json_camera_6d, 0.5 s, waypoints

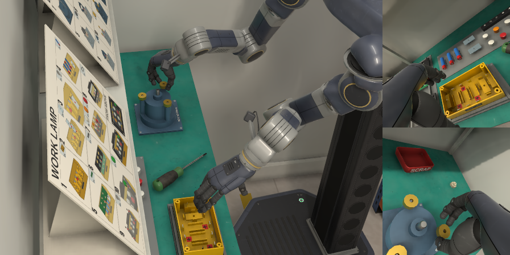R -89 -133 1930, -3 71 70, -78 -46 43, 28, tips 14 25 124, 24 71 126, 6 65 124, -10 42 57, -22 42 51. L 73 167 1551, -3 71 71, 96 -17 21, 96, tips 15 12 123, 21 -106 124, 4 -106 125, -13 -107 122, -28 -104 102. Base. Camera 2146, 3 -71 -70
{"right": {"position": [-0.089, -0.133, 1.930], "rotation": [-0.628, 0.531, -0.568, -0.777, -0.461, 0.428], "gripper": 0.028, "thumb": [0.014, 0.025, 0.124], "index": [0.024, 0.071, 0.126], "middle": [0.006, 0.065, 0.124], "ring": [-0.010, 0.042, 0.057], "little": [-0.022, 0.042, 0.051]}, "left": {"position": [0.073, 0.167, 1.551], "rotation": [-0.267, -0.685, 0.677, 0.963, -0.168, 0.210], "gripper": 0.096, "thumb": [0.015, 0.012, 0.123], "index": [0.021, -0.106, 0.124], "middle": [0.004, -0.106, 0.125], "ring": [-0.013, -0.107, 0.122], "little": [-0.028, -0.104, 0.102]}, "base": [0.000, 0.000, 0.000]}

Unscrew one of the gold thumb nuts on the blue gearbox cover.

{"right": {"position": [-0.091, -0.133, 1.931], "rotation": [-0.597, 0.552, -0.582, -0.801, -0.439, 0.406], "gripper": 0.024, "thumb": [0.016, 0.025, 0.124], "index": [0.024, 0.065, 0.125], "middle": [0.006, 0.063, 0.125], "ring": [-0.010, 0.040, 0.066], "little": [-0.021, 0.039, 0.060]}, "left": {"position": [0.073, 0.167, 1.551], "rotation": [-0.267, -0.685, 0.678, 0.963, -0.169, 0.210], "gripper": 0.096, "thumb": [0.015, 0.012, 0.123], "index": [0.021, -0.106, 0.124], "middle": [0.004, -0.106, 0.125], "ring": [-0.013, -0.107, 0.122], "little": [-0.028, -0.104, 0.102]}, "base": [0.000, 0.000, 0.000]}
